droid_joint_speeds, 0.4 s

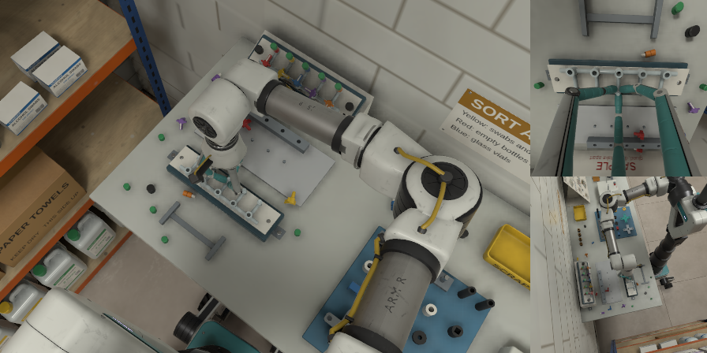R joints 82 5 -100 90 -98 80 -150, 389 150 44, -1 1 -100, 55 84 0, 5, tips 0 -9 198, 7 4 198, -8 5 198. Torso joints 489. Base. Camera 100 -121 1006, 32 20 -92, 54 -84 0

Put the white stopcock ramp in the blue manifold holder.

[-0.01, -0.01, -0.02, -0.01, -0.02, -0.01, 0.00, 0.79, 0.000, 0.000, 0.000, 0.000, 0.000, 0.000, 0.000, 0.000, 0.000, 0.000, 0.000, 0.000, 0.000]
